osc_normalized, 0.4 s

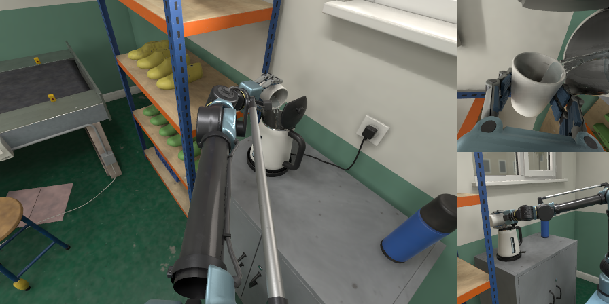R 861 491 283, 96 18 -24, -25 5 -97, 76. Camera 302 12 704, 44 54 -71, 80 -60 5

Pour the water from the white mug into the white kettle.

[-0.011, -0.055, 0.009, 0.272, -0.047, 0.002, -0.08]
